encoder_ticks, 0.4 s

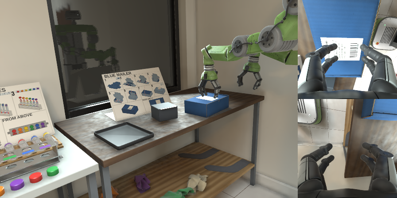R joints 7 -23 75 59 47 -127 30, 505 -243 134, 15 2 -99, 98 14 15, 74, tips 18 -45 146, 18 45 147, -18 45 146, -18 -46 147. L joints -21 41 29 21 36 -110 61, 627 -14 102, -1 0 -100, -100 -8 1, 56, tips 18 39 147, 18 -33 146, -18 -33 146, -18 49 147. Torso joints 717. Base. Camera -193 1088 426, 77 -59 -24, -62 -78 -7
2131,1782,2900,2717,2586,605,2391,74,18,-45,146,18,45,147,-18,45,146,-18,-46,147,1809,2512,2376,2282,2455,796,2746,56,18,39,147,18,-33,146,-18,-33,146,-18,49,147,717,0,0,2048

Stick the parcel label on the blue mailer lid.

2131,1781,2898,2719,2584,607,2390,74,18,-46,146,18,45,147,-18,45,146,-18,-45,147,1806,2501,2358,2300,2425,838,2722,36,18,23,144,18,-17,142,-18,-18,142,-18,27,144,717,0,0,2048
